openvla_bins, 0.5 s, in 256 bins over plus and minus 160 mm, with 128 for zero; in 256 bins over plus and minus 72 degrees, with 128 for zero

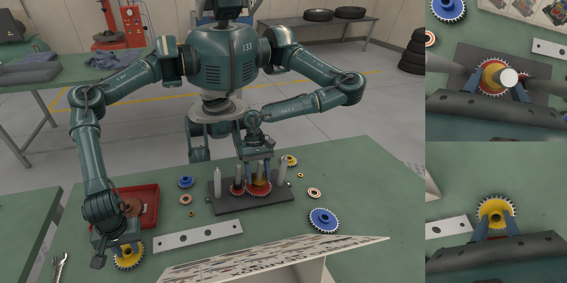R -238 307 613, 3 78 63, -98 16 -15, 34. L 159 130 755, 12 98 13, -98 14 -15, 55. Base. Camera 1443, -3 -78 -62

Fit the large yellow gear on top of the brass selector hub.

128 98 104 128 128 128 0 128 129 128 128 128 128 161 128 128 128
